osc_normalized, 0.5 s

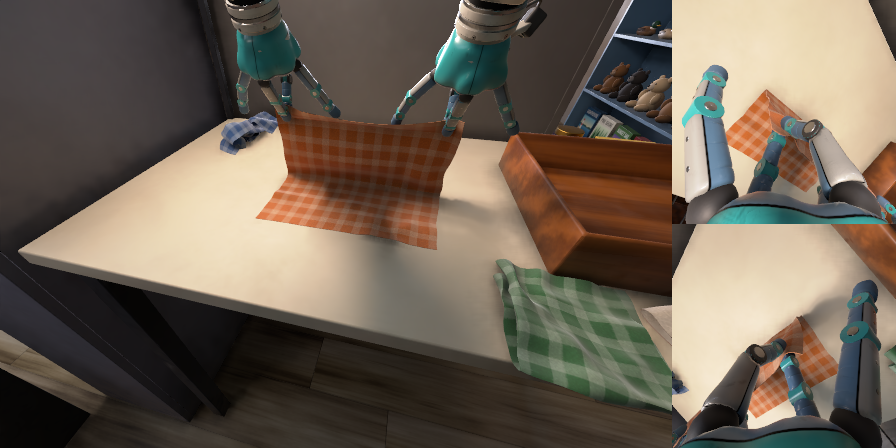R 578 -44 137, 37 1 -93, -93 0 -37, 0, tips 0 -6 125, 85 0 118, 0 2 126, -76 0 122. L 575 210 140, 38 -1 -93, 93 2 38, 0, tips 0 5 124, 75 0 122, 0 -4 127, -83 0 119. Base. Head 14 40. Camera 158 21 278, 74 19 -65, 25 -97 0

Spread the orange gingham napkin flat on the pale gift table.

[-0.056, 0.036, -0.159, 0.000, 0.000, 0.000, 1.00, 0.000, 0.000, 0.000, 0.000, 0.000, 0.000, 0.000, 0.000, 0.000, 0.000, 0.000, 0.000, -0.060, 0.025, -0.164, 0.000, 0.000, 0.000, 1.00, 0.000, 0.000, 0.000, 0.000, 0.000, 0.000, 0.000, 0.000, 0.000, 0.000, 0.000, 0.000, 0.000, 0.000, 0.000, 0.000, 0.000]
